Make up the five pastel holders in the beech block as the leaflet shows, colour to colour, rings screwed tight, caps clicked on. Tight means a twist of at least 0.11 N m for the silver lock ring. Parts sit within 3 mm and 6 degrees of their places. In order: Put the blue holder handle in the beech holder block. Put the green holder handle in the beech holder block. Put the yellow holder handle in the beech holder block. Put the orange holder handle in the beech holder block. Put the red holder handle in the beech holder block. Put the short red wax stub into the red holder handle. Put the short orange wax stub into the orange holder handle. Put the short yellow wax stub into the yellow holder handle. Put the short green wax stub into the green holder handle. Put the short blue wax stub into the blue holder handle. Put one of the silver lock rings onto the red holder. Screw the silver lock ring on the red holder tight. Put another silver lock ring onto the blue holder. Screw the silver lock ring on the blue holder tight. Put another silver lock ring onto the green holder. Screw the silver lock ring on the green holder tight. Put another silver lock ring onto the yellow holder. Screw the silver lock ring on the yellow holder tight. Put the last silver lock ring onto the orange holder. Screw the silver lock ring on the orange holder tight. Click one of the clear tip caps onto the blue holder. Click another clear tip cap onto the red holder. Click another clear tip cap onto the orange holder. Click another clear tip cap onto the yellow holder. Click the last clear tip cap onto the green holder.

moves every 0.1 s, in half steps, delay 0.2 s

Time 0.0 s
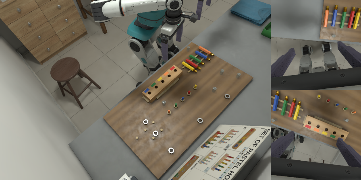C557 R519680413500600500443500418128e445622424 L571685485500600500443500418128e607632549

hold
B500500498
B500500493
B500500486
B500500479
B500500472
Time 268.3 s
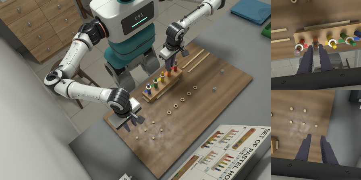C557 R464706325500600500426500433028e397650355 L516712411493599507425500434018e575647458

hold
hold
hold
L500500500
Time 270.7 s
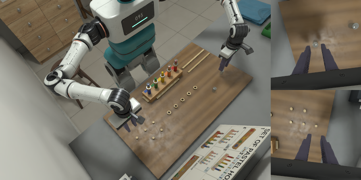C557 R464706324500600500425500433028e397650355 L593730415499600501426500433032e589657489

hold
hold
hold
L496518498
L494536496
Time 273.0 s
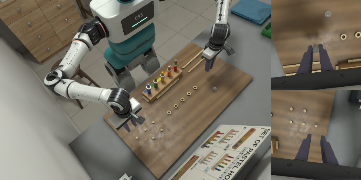C557 R464706324500600500425500433028e397650355 L567722410501600500426500433018e588654483

L378450484
L380448481
L380448481
L380454481
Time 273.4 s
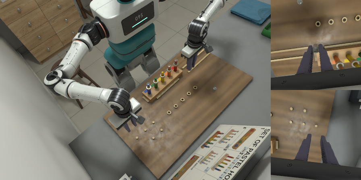C557 R464706324500600500426500433028e397650355 L541711407501600500426501433018e582648469

L386464483e440470433
L409486485e450480448
L437506489
L467516495
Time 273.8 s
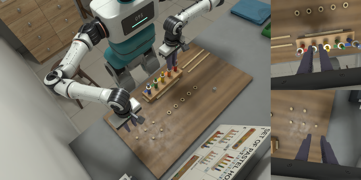C557 R464706324500600500426500433028e397650355 L515701403501600500426501433018e570641453

L488514499
L498510500
L500508500
L500506500
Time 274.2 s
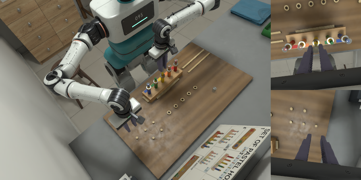C557 R464706324500600500426500433028e397650355 L506703402500600500426500433018e565641448

L500504500
hold
hold
hold
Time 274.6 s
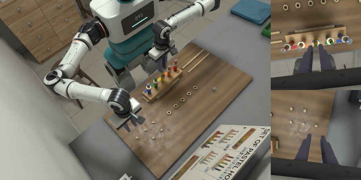C557 R464706324500600500426500433028e397650356 L506704402500600500426500433018e565642448

L502500500504500504500
L502502498509500509500
L504504496513500513500
L504506498515500513500
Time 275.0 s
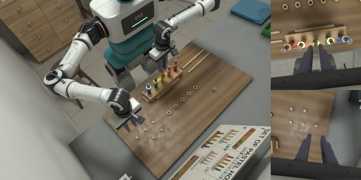C557 R464706324500600500426500433028e397650356 L506704402497600503426500433018e565643448

L502506498515500513500
L500508498513500513500
L502508498509500509500
L502510498
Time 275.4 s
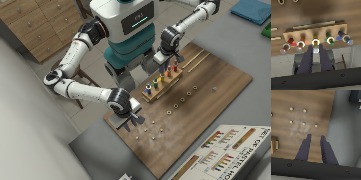C557 R464706324500600500426500433028e397650355 L506705401488598513425500433018e565646447

L500512500
L500512500
L502510498
L502510498
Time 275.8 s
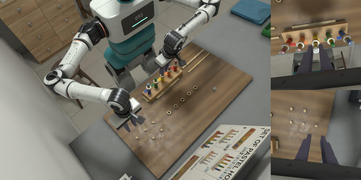C557 R464706324500600500426500433028e397650356 L506708401485598516425500433018e565649447

L500512500
L498510502496500494500
L498504502487500489500
L498502502483500485500
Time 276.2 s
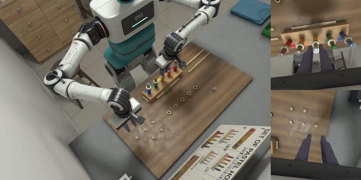C557 R464706324500600500426500433028e397650356 L507710401486598516426500433018e565650447

L498502504483500485500
L496502504485500485500e498476502
L496504502489500489500
L498506500
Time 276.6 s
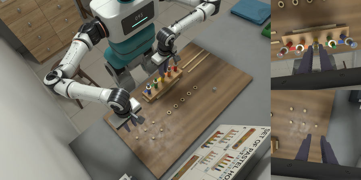C557 R464706324500600500426500433028e397650356 L506711402496600503425500433018e566647448

L500510500
L500510500
L500514500
L500516502
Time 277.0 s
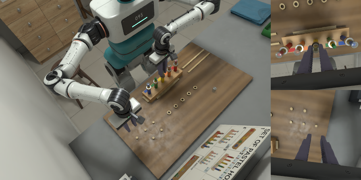C557 R464706324500600500426500433028e397650355 L506712402500600500425500433018e565645448

hold
hold
L502508500
L502502500502500500510
hold
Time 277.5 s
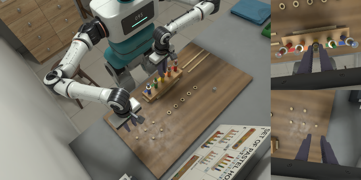C557 R464706325500600500426500433028e397650356 L506712402500600500425500433018e565646448

L500500500
hold
L500496500
L500480500
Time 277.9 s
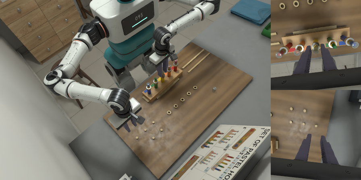C557 R464706324500600500426500433028e397650356 L506712402500600501426500433028e565646447

L506464498
L528464494
L553474488500500500504
L583496481
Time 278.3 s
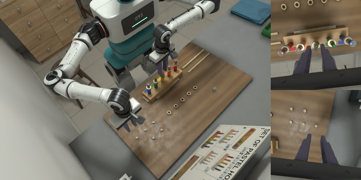C557 R464706324500600500426500433028e397650356 L506708402500600500425500433028e565644448

L604516476
L614530473
L614534473e531520536
L614536473e525514532
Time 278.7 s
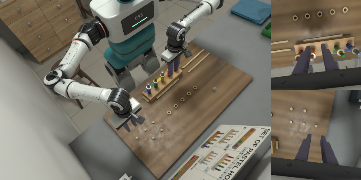C557 R464706324500600500426500433028e397650356 L523706398500600500425500433032e572645454

L614536473
L614538473
L610540473
L604544476
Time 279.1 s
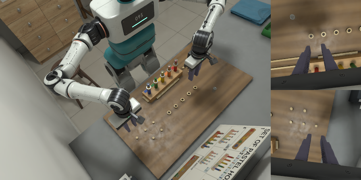C557 R464706324500600500426500433028e397650356 L548714391500600501425500433032e577649460

L593550479
L565548483
L537540489
L516528495
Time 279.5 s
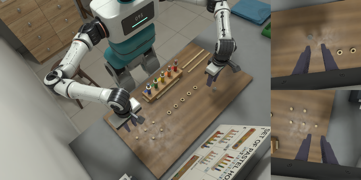C557 R464706324500600500426500433028e397650356 L571724386499600501425500433032e577655460

L504516498
L500508498
hold
hold
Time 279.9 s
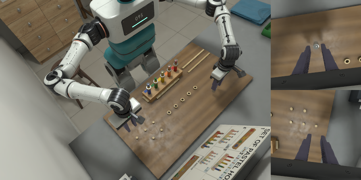C557 R464706324500600500426500433028e397650355 L576730385500600501425500433032e577659459

hold
L498518502e500502500
L498536502e500512504
L498536502e500514502
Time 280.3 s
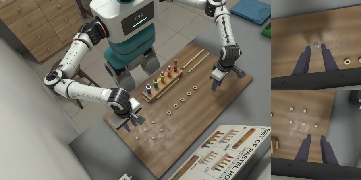C557 R464706324500600500426500433028e397649355 L576732385500600500425501433032e577659459

L500526502500500500478
L500510500
L500504500
hold
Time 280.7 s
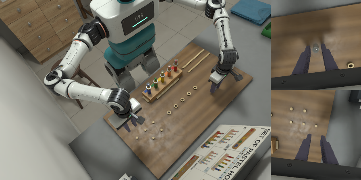C557 R464706324500600500426500433028e397650356 L576738385500600500425501433028e576661460

hold
hold
L490484501
L476466502
L446454504
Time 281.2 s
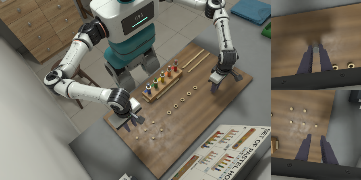C557 R464706324500600500426500433028e397650355 L576738385500600500425501433018e576661459

L416450509500500502500
L398448510
L391450511e489468485
L387450511
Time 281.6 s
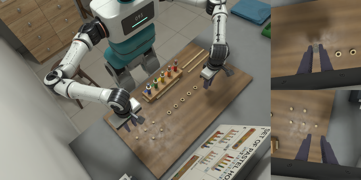C557 R464706324500600500426500433028e397650355 L562727386500600500425500433018e577657460

L386452509
L386452509
L387454511
L389452511
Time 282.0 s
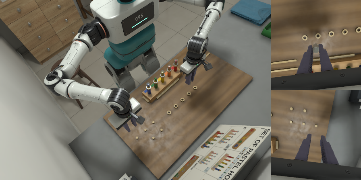C557 R464706324500600500426500433028e397650355 L537717389500600500425500433018e574651456

L389452511
L392456509
L398464508e447468462
L418476509e458478471
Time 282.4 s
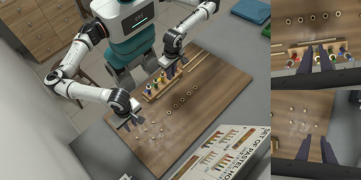C557 R464706324500600500426500433028e397650355 L513706391500600500425500433018e565645447

L444490504e470492480
L468502503
L486506501
L494508500
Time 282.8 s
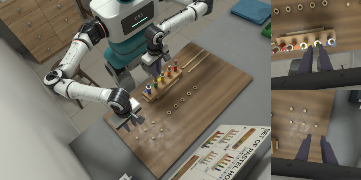C557 R464706324500600500426500433028e397650355 L497702393500600500425500433018e555641441

L500508500
hold
L500502500
L500502500
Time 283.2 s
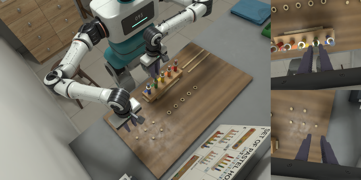C557 R464706324500600500426500433028e397650355 L496703393500600500425500433018e554642440

hold
hold
hold
L500500498502500502500
L502502498509500507500
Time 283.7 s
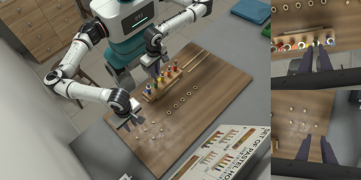C557 R464706324500600500426500433028e397650356 L496704393500600500425500433018e554642440

L502506498515500513500
L502506496515500515500
L502506498515500513500
L502506498513500513500
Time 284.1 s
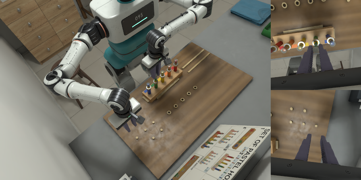C557 R464706324500600500426500433028e397650356 L496704392494600506425500433018e554644440

L502508498509500509500
L502512500
L500512500
L500510498
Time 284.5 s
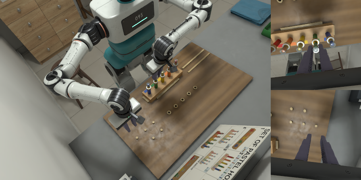C557 R464706324500600500426500433028e397650356 L496706392485598516425499433018e554648439

L502512498
L502512500
L500512500
L498508500496500494500
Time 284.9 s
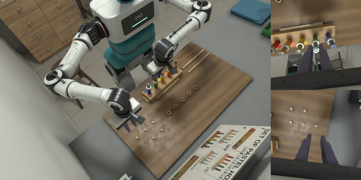C557 R464706324500600500426500433028e397650356 L496708392485598516425500434018e554650439

L498504502487500489500
L496502504483500485500
L498502504483500485500
L498502502485500485500
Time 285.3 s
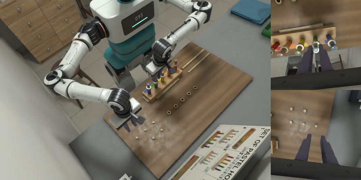C557 R464706324500600500426500433028e397650355 L496710392489599512425500434018e555649439

L498504502489500489500e496480500
L498506500
L500508500
L500510500
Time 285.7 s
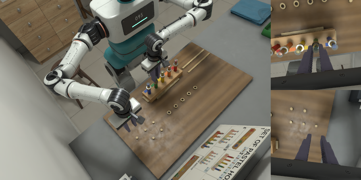C557 R464706324500600500426500433028e397650355 L496711393500600500425500434018e555645440

L500514500
L500516502
hold
hold
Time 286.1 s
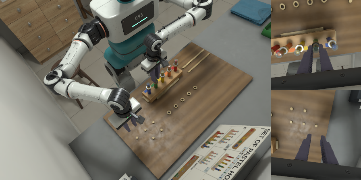C557 R464706325500600500426500433028e397650355 L496712393500600500425500434018e555646439

L500508500
L500502500500500500510
hold
hold
hold
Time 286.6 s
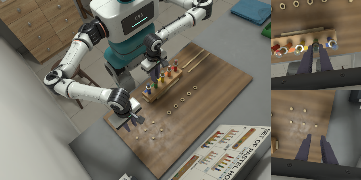C557 R464706324500600500426500433028e397650356 L496712393500600500425500434018e555646439

hold
hold
L500500500
hold
L500496500
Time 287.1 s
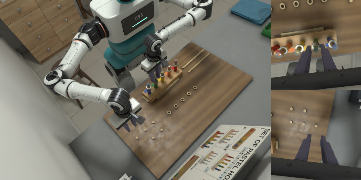C557 R464706324500600500425500433028e397650356 L496712393500600500425500434028e555646439

L500480500
L504460504
L526444522
L550438544500500500540
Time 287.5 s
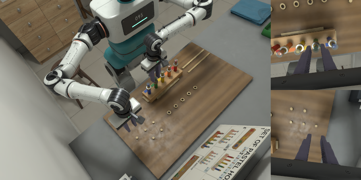C557 R464706324500600500426500433028e397650355 L496709393500600500425500434028e555644440

L573448564502500500540
L584460578502500500540
L587468579502500500540e575488586
L584474576502500500540e565490589
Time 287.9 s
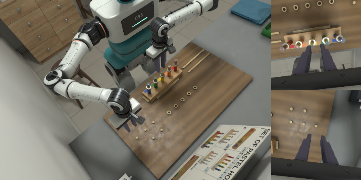C557 R464706324500600500426500433028e397650356 L508697403500600499425499434028e569639453

L567480561502500500531
L546488543
L526492524
L515496513
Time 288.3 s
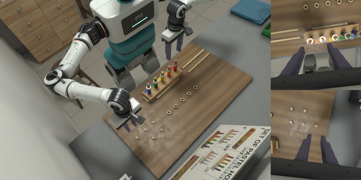C557 R464706324500600500426500433028e397650356 L524692418499600499425499433068e580638469

L507498507
hold
hold
hold
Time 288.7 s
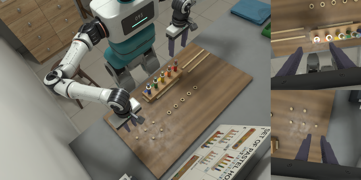C557 R464706324500600500425500433028e397650356 L527691421500600500425499434080e581638471

hold
hold
hold
hold
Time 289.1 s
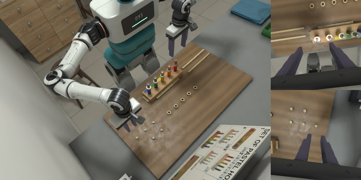C557 R464706324500600500426500433028e397650356 L527691421500600500425500433080e581638471

hold
hold
hold
hold
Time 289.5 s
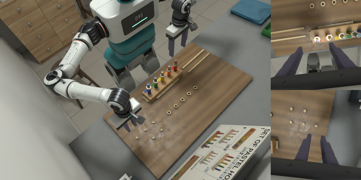C557 R464706324500600500426500433028e397650356 L527691421500600500425500433080e581638471

done
